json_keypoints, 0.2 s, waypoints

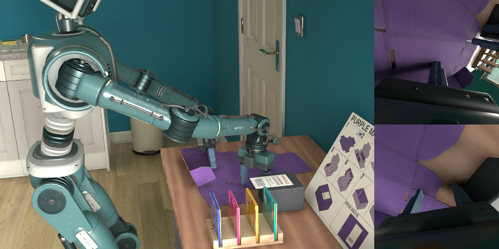R 568 -148 778, -4 6 -100, 65 -76 -7, 70. L 470 38 775, 1 -67 -75, 0 -75 67, 0. Base. Camera 152 -1653 1520, 13 94 -32, 99 -15 -5
{"right": {"points": [572.8, -155.3, 897.8, 538.3, -114.2, 781.3, 597.2, -182.6, 774.9]}, "left": {"points": [468.8, 118.3, 864.6, 469.9, 31.0, 781.8, 469.8, 45.9, 768.4]}, "base": [0.0, 0.0, 0.000]}

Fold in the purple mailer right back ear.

{"right": {"points": [572.4, -147.7, 888.8, 542.1, -103.6, 772.3, 594.1, -177.2, 765.9]}, "left": {"points": [466.8, 118.0, 845.8, 466.8, 33.2, 760.2, 466.7, 48.9, 747.1]}, "base": [-0.2, 0.1, 0.000]}
